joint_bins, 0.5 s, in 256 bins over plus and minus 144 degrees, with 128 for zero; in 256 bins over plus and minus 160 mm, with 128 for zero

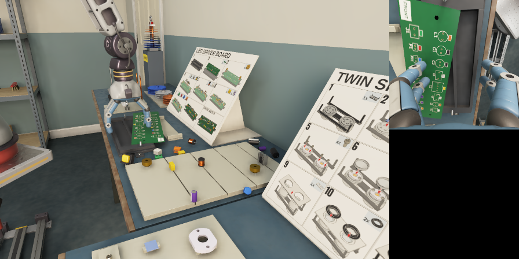R joints 33 22 134 -1 24 -166, 625 -212 42, 0 -1 -100, -69 73 0, 107, tips 18 -61 147, 18 61 146, -18 61 146, -18 -61 146. Torso joints 361. Base. Camera -45 -692 339, 87 32 -37, 35 -94 0

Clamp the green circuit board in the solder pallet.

127 128 126 129 129 155 216 128 128 128 128 128 128 128 128 128 128 128 128 128 128 128 128
